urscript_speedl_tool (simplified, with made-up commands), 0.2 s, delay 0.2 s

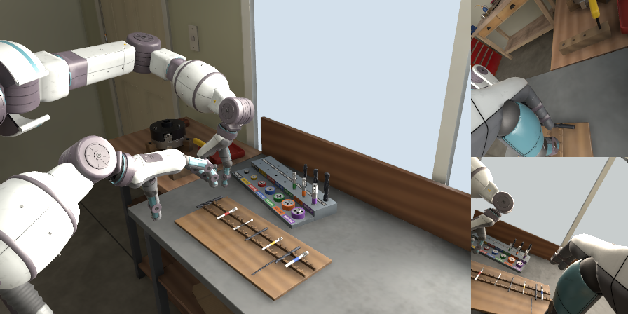R -145 508 857, 27 92 29, 83 -37 42, 119, tips 21 -14 152, 30 130 154, 6 130 154. L -90 694 1247, 13 97 -23, 92 -20 -33, 6, tips 21 -39 153, 24 -76 155, 9 -55 92. Base. Camera 790, -2 44 90, 100 5 0

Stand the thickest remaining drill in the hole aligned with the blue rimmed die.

right: speedl(in_tool([0.000, 0.000, 0.000, 0.00, 0.00, 0.00]), a=5)
right: rq_move(0)
right: set_thumb([0.000, 0.000, 0.000])
right: set_index([0.000, 0.000, 0.000])
right: set_middle([0.000, 0.000, 0.000])
left: speedl(in_tool([-0.049, -0.053, 0.014, 0.13, 0.93, 0.66]), a=5)
left: rq_move(242)
left: set_thumb([0.000, 0.000, 0.000])
left: set_index([0.000, 0.000, 0.000])
left: set_middle([0.000, 0.000, 0.000])
set_base([0.000, 0.000, 0.00])
